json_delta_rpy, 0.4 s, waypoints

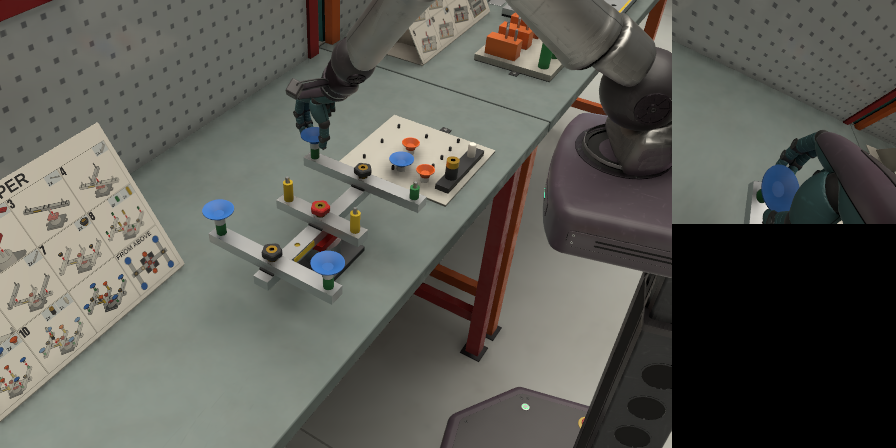R 607 -102 156, 0 0 -100, 79 -61 0, 43, tips 15 16 125, 24 75 126, 6 72 126, -10 40 58, -22 39 53. Base. Camera 165 952 909, 27 -71 -65, -94 -35 0

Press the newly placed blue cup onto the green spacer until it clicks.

{"arm": {"position": {"x": -0.2, "y": -0.1, "z": 2.4}, "grip": 0.74, "thumb": {"thumb_x": -0.1, "thumb_y": -11.2, "thumb_z": -0.5}, "index": {"index_x": 0.0, "index_y": 13.4, "index_z": -0.5}, "middle": {"middle_x": 0.0, "middle_y": 17.3, "middle_z": -1.4}, "ring": {"ring_x": 0.3, "ring_y": 0.8, "ring_z": 4.3}, "little": {"little_x": 0.0, "little_y": -0.1, "little_z": 3.0}}, "base": {"forward": 0.0, "left": -0.1, "turn_left": 0.0}}
